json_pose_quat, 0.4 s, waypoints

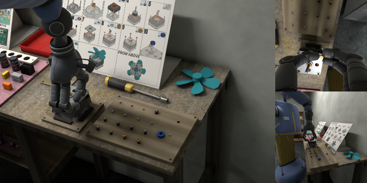R 629 -45 63, -1 -1 -100, -47 -88 1, 8, tips 0 -16 159, 15 14 160, -15 15 161. Camera 787 -917 766, 2 79 -62, 99 -9 -7
{"arm": {"position": [0.629, -0.045, 0.063], "rotation": [0.004, 0.970, -0.242, -0.003], "gripper": 0.008, "thumb": [0.000, -0.016, 0.159], "index": [0.015, 0.014, 0.160], "middle": [-0.015, 0.015, 0.161]}}

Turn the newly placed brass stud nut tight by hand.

{"arm": {"position": [0.630, -0.044, 0.064], "rotation": [0.004, 0.993, -0.115, -0.004], "gripper": 0.000, "thumb": [0.000, -0.011, 0.157], "index": [0.015, 0.009, 0.159], "middle": [-0.015, 0.009, 0.159]}}
